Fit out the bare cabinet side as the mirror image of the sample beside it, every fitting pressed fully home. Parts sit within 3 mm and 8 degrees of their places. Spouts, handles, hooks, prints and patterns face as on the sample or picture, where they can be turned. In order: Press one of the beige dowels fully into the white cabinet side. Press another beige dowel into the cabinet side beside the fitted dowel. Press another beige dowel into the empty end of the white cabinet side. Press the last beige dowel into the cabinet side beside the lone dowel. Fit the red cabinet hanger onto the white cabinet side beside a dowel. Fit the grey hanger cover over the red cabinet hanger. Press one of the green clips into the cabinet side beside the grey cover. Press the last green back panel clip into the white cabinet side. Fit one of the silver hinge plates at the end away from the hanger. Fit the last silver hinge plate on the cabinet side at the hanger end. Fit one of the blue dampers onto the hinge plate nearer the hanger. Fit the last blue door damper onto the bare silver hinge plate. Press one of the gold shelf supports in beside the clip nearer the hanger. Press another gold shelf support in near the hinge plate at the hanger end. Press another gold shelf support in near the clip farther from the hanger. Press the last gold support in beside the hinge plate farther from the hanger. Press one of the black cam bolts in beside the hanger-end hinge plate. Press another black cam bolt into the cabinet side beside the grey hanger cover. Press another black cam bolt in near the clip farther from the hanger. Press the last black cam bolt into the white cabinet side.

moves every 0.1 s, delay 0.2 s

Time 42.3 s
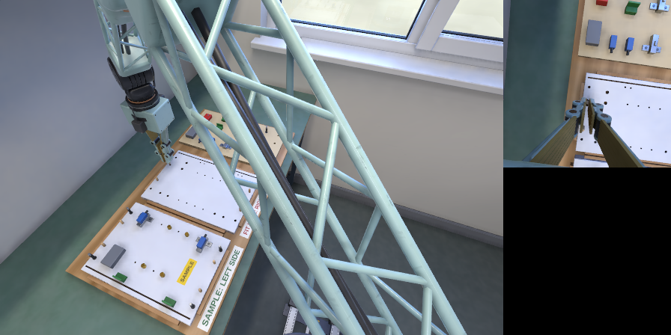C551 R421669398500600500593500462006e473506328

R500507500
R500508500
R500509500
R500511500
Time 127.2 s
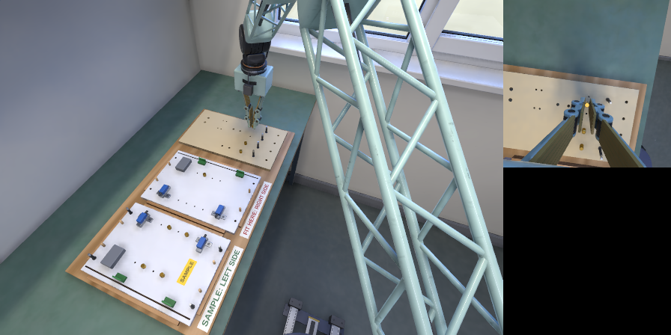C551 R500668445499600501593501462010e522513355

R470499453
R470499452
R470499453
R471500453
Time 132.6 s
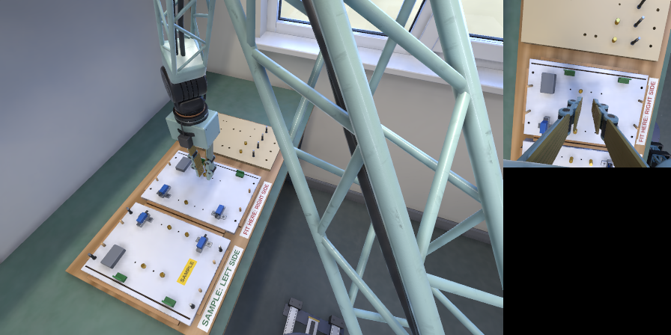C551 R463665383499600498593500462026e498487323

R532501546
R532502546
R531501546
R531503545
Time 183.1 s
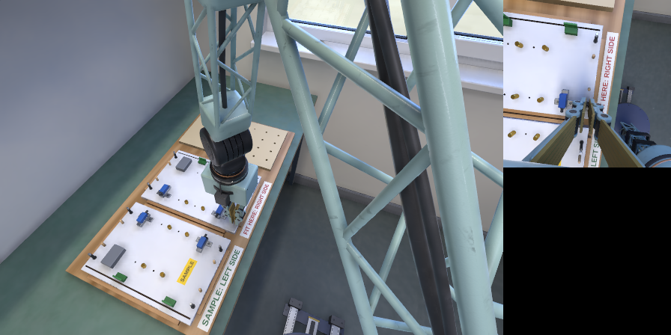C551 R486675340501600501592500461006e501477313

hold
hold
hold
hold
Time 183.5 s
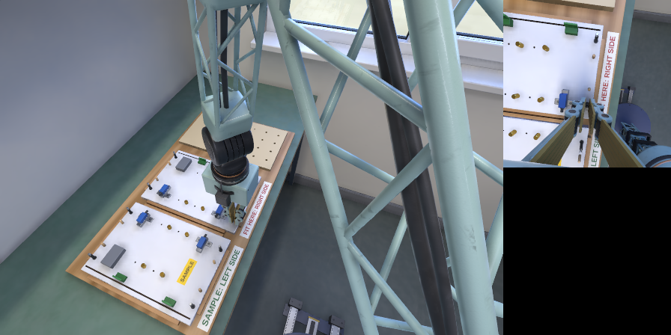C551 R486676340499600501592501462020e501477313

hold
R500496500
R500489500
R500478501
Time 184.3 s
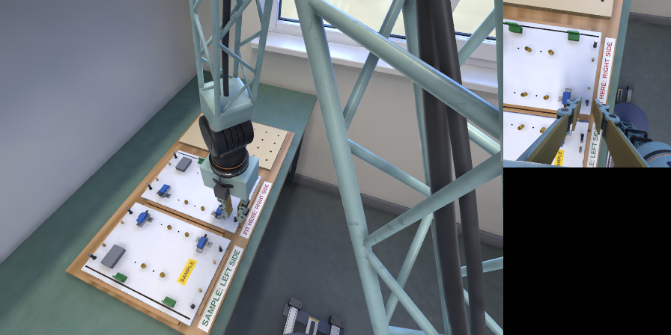C551 R487663340500600501592501462030e508467302

R525482538
R523489537
R520494531
R515496522
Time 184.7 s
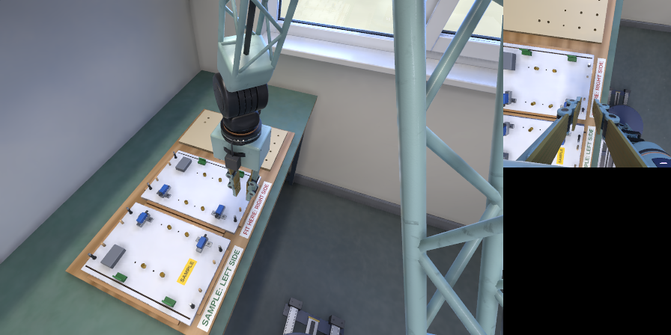C551 R496652354499600500592501462030e519464303

R509498514
R504499507
hold
hold
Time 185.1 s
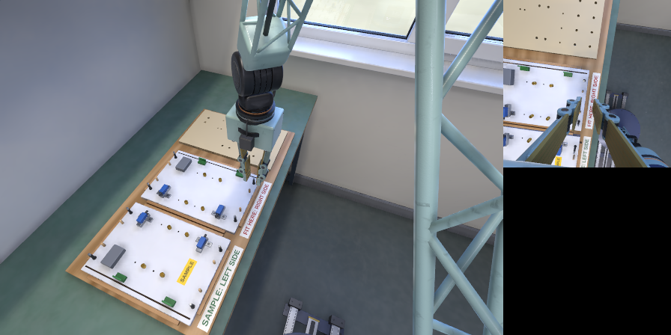C551 R501650363499600500592501462030e522465305

hold
hold
hold
hold
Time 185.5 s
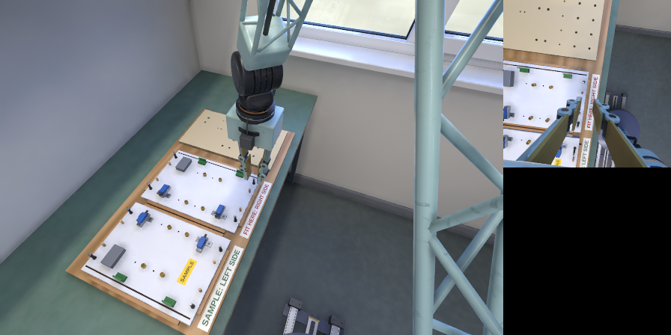C551 R501650363500600500592500462030e522465305

hold
hold
hold
hold
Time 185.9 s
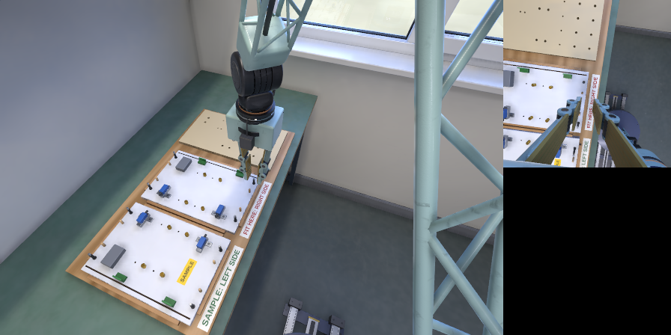C551 R501650363500600501592500462030e522465305

hold
hold
hold
hold
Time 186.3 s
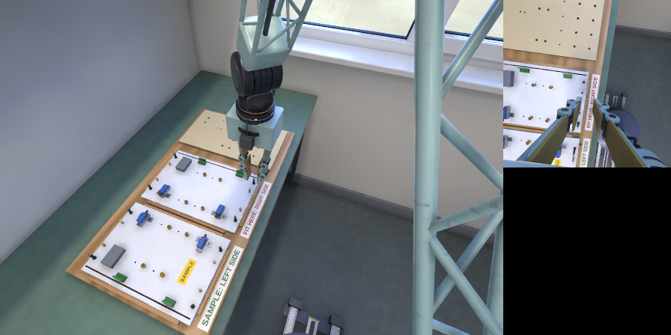C551 R501650363500600501592500462030e522465305

done
